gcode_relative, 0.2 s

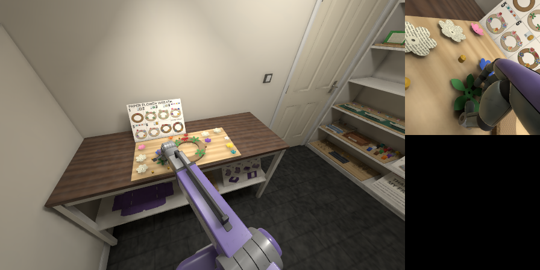R 705 149 18, 0 0 -100, 96 27 0, 15, tips 17 24 104, 17 72 105, 6 36 87, -8 32 78, -18 32 70. Base. Camera 36 138 735, 72 -30 -62, -38 -92 0

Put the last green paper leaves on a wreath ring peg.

G91 G1 X0.0 Y0.0 Z0.0 A0.0 B0.0 C0.0 S9.7
M100 (thumb) 0.2 0.9 -0.3
M100 (index) 0.7 -2.9 0.1
